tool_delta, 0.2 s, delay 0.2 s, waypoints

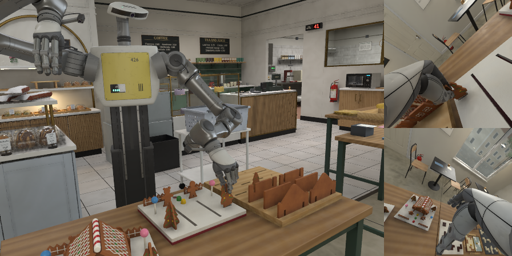R -387 -25 822, 0 100 0, 23 0 -97, 104, tips 9 -10 133, 25 112 135, 7 113 135, -11 113 131. L 114 411 954, 16 99 3, -55 7 83, 0, tips 17 -42 134, 18 -60 135, 7 -48 68, -11 -46 60. Base. Camera 1298, -1 19 98, 100 4 0

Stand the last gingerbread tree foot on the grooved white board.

R500500501 L501500506499503500500t501492498i501507498m500500500r500501500 B500501500
